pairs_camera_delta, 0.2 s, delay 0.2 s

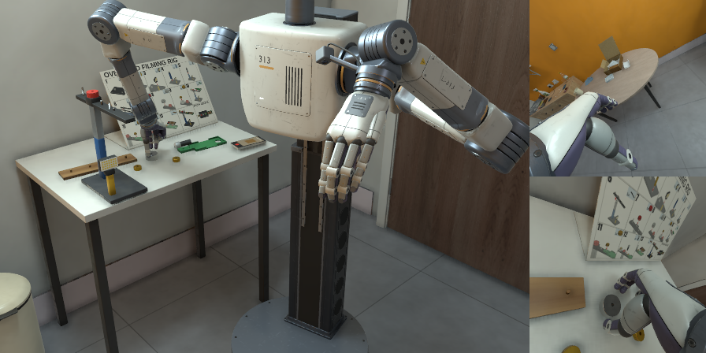R -404 -95 2005, 0 90 44, 5 -44 90, 60, tips 15 9 124, 24 84 125, 6 84 125, -10 40 66, -21 40 59. L 127 1 912, 0 90 45, 53 -38 76, 96, tips 15 12 123, 21 -106 124, 4 -106 125, -13 -107 122, -28 -104 102. Base. Camera 841, 0 -90 -45

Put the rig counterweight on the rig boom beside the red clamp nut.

R: position x=+0 y=+15 z=+7 rotation rx=+0.5 ry=-0.2 rz=+0.3 grip=+1 thumb thumb_x=+0 thumb_y=+0 thumb_z=+0 index index_x=+0 index_y=+0 index_z=+0 middle middle_x=+0 middle_y=+0 middle_z=+0 ring ring_x=+0 ring_y=+0 ring_z=+0 little little_x=+0 little_y=+0 little_z=+0 | L: position x=+0 y=+0 z=+0 | base forward=+0 left=+0 turn_left=+0.0
